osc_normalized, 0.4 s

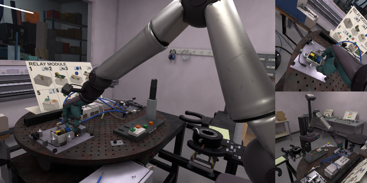R 648 -103 959, 6 4 -100, 97 -23 5, 16, tips 15 25 125, 15 67 125, 6 44 73, -10 40 66, -22 39 59. Base. Camera 224 356 1237, 34 -92 -21, -93 -36 9

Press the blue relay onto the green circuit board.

[-0.073, -0.056, 0.277, -0.001, -0.003, -0.145, -0.09, 0.000, -0.087, 0.000, 0.002, 0.096, -0.001, 0.000, 0.000, 0.000, 0.000, 0.000, 0.000, 0.000, 0.000, 0.000, 0.000, 0.000, 0.000]
